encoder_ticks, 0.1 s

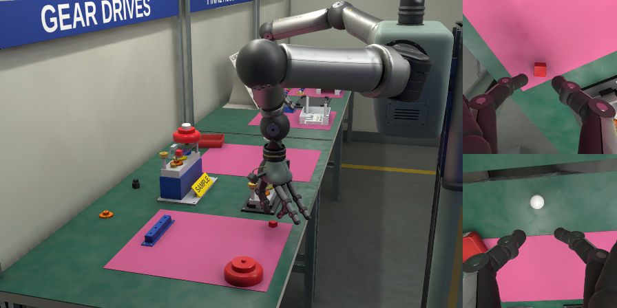R joints 118 57 -139 66 -72 24 -84, 545 -580 136, 0 0 -100, -100 0 0, 34, tips 0 -27 145, 23 100 131, 0 25 147, -23 102 129. L joints 103 43 -123 133 -66 -9 -36, 366 194 49, 0 0 -100, 85 -53 0, 28, tips 0 24 145, 23 -103 129, 0 -22 147, -23 -99 132. Torso joints 718. Base. Camera 115 1469 642, 26 -91 -32, -96 -27 -1
3387,2696,469,2796,1223,2317,1095,34,0,-27,145,23,100,131,0,25,147,-23,102,129,3222,2533,654,3562,1299,1949,1634,28,0,24,145,23,-103,129,0,-22,147,-23,-99,132,718,0,0,2048

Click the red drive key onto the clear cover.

3387,2696,469,2796,1223,2317,1095,34,0,-27,144,23,103,129,0,25,146,-23,102,130,3198,2528,647,3546,1310,1927,1633,29,0,24,145,23,-103,129,0,-22,147,-23,-103,128,718,0,0,2048
